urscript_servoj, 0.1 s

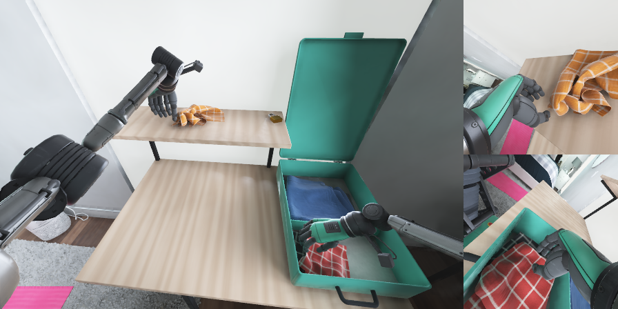R joints 47 61 -79 86 119 -50 -90, 385 -231 65, -1 9 -100, 1 100 9, 27, tips 15 26 125, 21 68 126, 4 68 125, -12 68 122, -27 70 110. L joints 73 23 -43 59 18 -95 60, 669 297 382, 1 1 -100, -68 -74 -2, 35, tips 15 -22 124, 21 -72 125, 4 -72 125, -12 -73 122, -28 -75 109. Torso joints 367. Base. Head 6 37. Camera 98 9 677, 77 8 -63, 11 -99 0
servoj([0.8168, 1.0670, -1.3758, 1.5092, 2.0836, -0.8748, -1.5782]) # right
rq_move(184) # right
set_thumb([0.015, 0.026, 0.125]) # right
set_index([0.021, 0.068, 0.126]) # right
set_middle([0.004, 0.068, 0.125]) # right
set_ring([-0.012, 0.068, 0.122]) # right
set_little([-0.027, 0.070, 0.110]) # right
servoj([1.2801, 0.4068, -0.7448, 1.0360, 0.3059, -1.6645, 1.0445]) # left
rq_move(162) # left
set_thumb([0.015, -0.022, 0.124]) # left
set_index([0.021, -0.072, 0.125]) # left
set_middle([0.004, -0.072, 0.125]) # left
set_ring([-0.012, -0.073, 0.122]) # left
set_little([-0.028, -0.075, 0.109]) # left
set_torso([0.367])
set_base([0.000, 0.000, 0.0000])
set_head([0.1069, 0.6527])

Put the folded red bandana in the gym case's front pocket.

servoj([0.8584, 1.1413, -1.3710, 1.6207, 2.0301, -0.8654, -1.4454]) # right
rq_move(172) # right
set_thumb([0.015, 0.024, 0.125]) # right
set_index([0.021, 0.070, 0.126]) # right
set_middle([0.004, 0.070, 0.125]) # right
set_ring([-0.012, 0.071, 0.122]) # right
set_little([-0.027, 0.073, 0.110]) # right
set_index([0.021, -0.071, 0.125]) # left
set_base([0.000, 0.000, 0.0001])
set_head([0.1084, 0.6553])
